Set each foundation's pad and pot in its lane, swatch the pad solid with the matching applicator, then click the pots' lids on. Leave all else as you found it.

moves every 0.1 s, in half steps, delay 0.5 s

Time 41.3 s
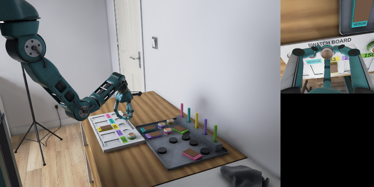C518 R469635566500600499474499403037t500473652i522513652m477513652e426595499

R498506504
R501504498
hold
hold
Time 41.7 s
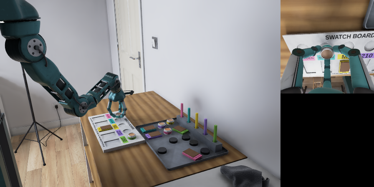C518 R461638575500600499481499402037t500473652i522513652m477513652e424594503

hold
R501502498
R500504496
R500510496
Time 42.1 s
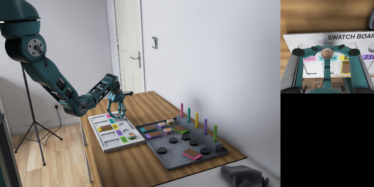C518 R461640575500600500482500402037t500473652i522513652m477513652e423594503

R499512497
R501514498
R500510500
R500506500
Rt500511496i487492495m514491494
hold
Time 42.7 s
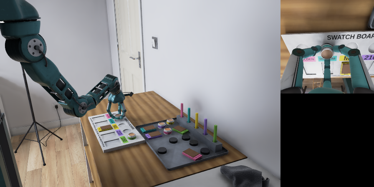C518 R461641575500600500482500402037t500473652i522513652m477513652e423594502

hold
Rt500506498i493496497m507495497
R500502500501502498500t500499500i500500499m501500500
Ri501500500m499500500
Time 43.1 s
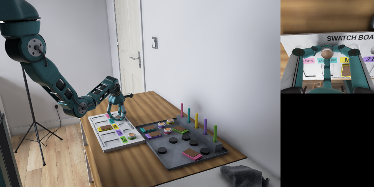C518 R461643575500600500482500402037t500473652i522513652m477513652e423594502

R501498498t500498500i501501500m499501500
R501486498t500498500i501501500m498501500
R507472494t500498500i502501500m498501500
R533464480500506500500t500492500i507504500m492504500
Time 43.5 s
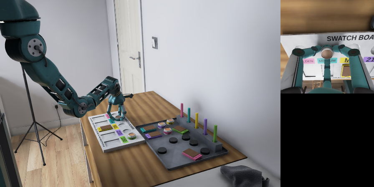C518 R461643575500600500481500402038t500472652i523513652m477513653e423595502

R562466461499510502500t500494500i507504500
R583474448499514502500
R590484445500514500500t500499500i503502500
R592494444500516500500
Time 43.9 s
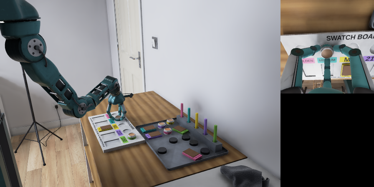C518 R461640574500600500481500402043t500469652i525514652m475515653e423595502

R592498444498516499500
R592498444498514499500
R592496444501514498500
R592496444501516498500
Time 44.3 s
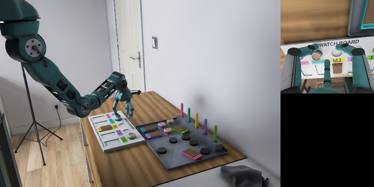C518 R477635565500600500472500404057t500463652i532518652m468519653e430593499

R593498442500516500500
R590498443500514500500
R590500445498514499500
R583504448499514497500
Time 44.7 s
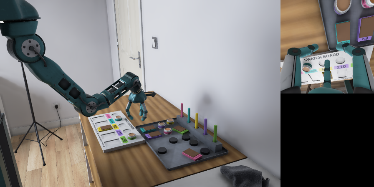C518 R496634553500600500462500408058t500463652i532519652m468519653e439590496

R574508455501512498500
R555514466500510500500
R537516477
R519514487
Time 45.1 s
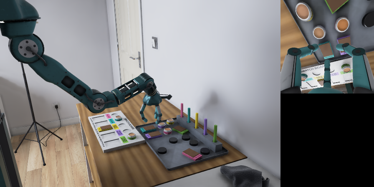C518 R513634542499600500453500412058t500463652i532519652m468519653e448586494

R507508494501502498500
R500504500
hold
hold
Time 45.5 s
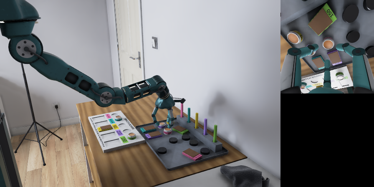C518 R527636534499600500446499416058t500463652i532519652m468519653e457578491

hold
R501504503t500502500i498499500m503498500
R501512503t500505499i493496498m508496498
R501520503500498500500t500502500i498499500m503498500
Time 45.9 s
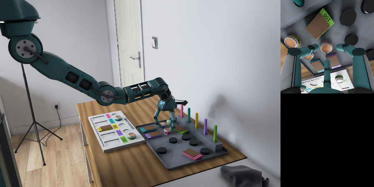C518 R529638532500600500445500417058t500463652i532519652m468519653e459577491

R502524501m499500500
R502522501t500498501
R500520500
R500514500t500499500
hold
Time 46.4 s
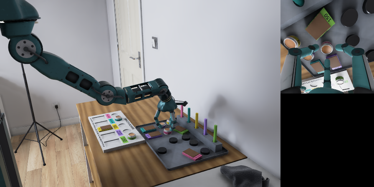C518 R529640533500600500445500416050t500466652i529517652m472516652e459576491

hold
R500500500
hold
hold
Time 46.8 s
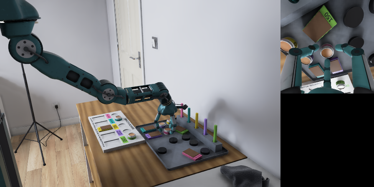C518 R529645533500600500446500416053t500465653i530517652m470517652e461575492

Rt500505500i496498500m504498500
hold
Rt500505500i496498500m504498500
Rt500505500i496498500m504498500
Rt500505500i496498500m504498500
Rt500505500i496498500m504498500
Rt500500499i496498500m501500500
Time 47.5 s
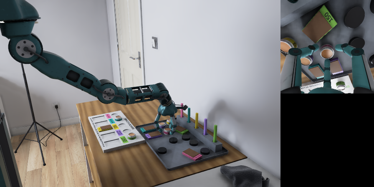C518 R529645533500600500446500416050t500467652i528516652m471517652e461575492

Rt500504498i495497498m505497498
Rt500508497i490495496m510494496
hold
R499492502m510494496
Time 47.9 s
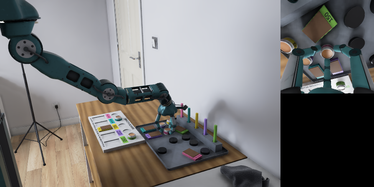C518 R529645533500600500446500416040t500472653i524514652m475515653e461575492

R497478501500498500500
R484462510498496499500
R465450528498492499500
R444452545500490500500
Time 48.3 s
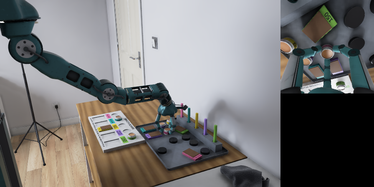C518 R529645533500600500446500416037t500473652i523513652m476514652e461575492

R429466558500488500500t500509497i489494495m512493495
R420484562499488502500t500510496i488493494m513492494
R419494566499488502500i487493494m514492494
R419498566500490500500t500509497i490494495m512493495
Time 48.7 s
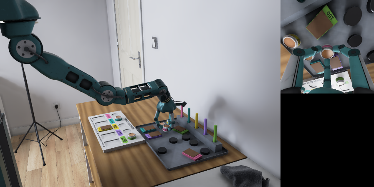C518 R526638536500600499448500414037t500473652i523513652m476514652e457578492

R419500566500490500500t500507498i492495497m509494497
R418500563499488502500
R419500566501488503500
R419502566502488501500m510494496
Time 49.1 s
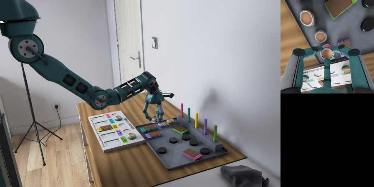C518 R512633547500600499455500411037t500474652i522513652m476514652e450583495

R419502566502488501500
R419500566500488500500
R420500564500488500500
R420502564500490500500
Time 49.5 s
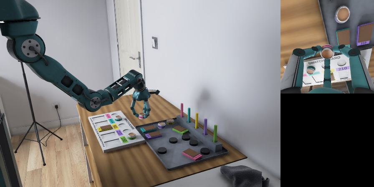C518 R493633562500600499463499407037t500473652i523513652m476514652e439587502

R420504564502490501500
R422506563502488501500
R430512556500490500500
R444516545500492500500
